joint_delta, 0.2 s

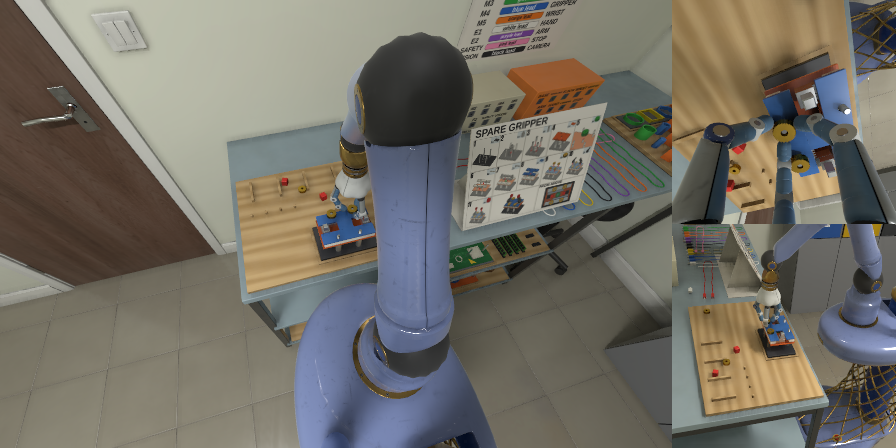R joints -9 19 -16 122 8 40 -141, 432 -31 108, 0 0 -100, -63 78 0, 28, tips 0 -23 146, 19 11 147, -19 11 147. Torso joints 518. Base. Head -15 57. Camera 7 132 728, 52 -14 -84, -27 -96 0

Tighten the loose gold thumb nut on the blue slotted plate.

R500500500500500500501480t500505500i496497500m504497500 B500500500
